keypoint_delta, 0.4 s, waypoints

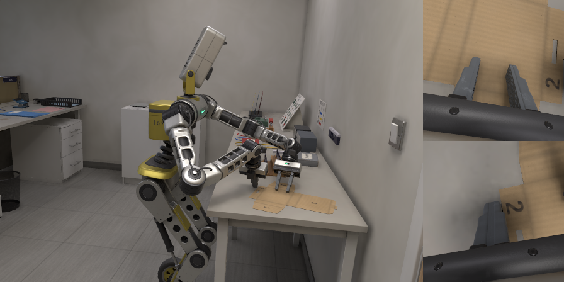R 214 522 1447, 20 87 46, 92 1 -40, 0. L 324 520 1406, -27 73 -62, -92 0 40, 36. Base. Camera 1337, 1 23 97, 100 -5 0

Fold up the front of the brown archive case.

R505497498502500498502500498 L500508499495501505504502502 B500500500
